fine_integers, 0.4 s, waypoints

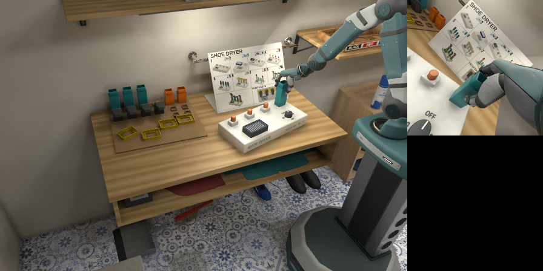R 219 -479 944, 8 -9 -99, 22 -97 10, 37, tips 15 22 124, 24 74 125, 7 74 125. Base. Camera 1089 669 1751, -29 -73 -62, -93 36 1
21942,-47854,94414,30276,3398,1013,3686,1525,2178,12407,2390,7353,12528,683,7375,12491,0,0,0

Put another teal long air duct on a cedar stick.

21940,-47868,94584,30270,3397,1013,4541,1525,1678,12407,2390,7653,12528,683,7675,12491,-17,0,0
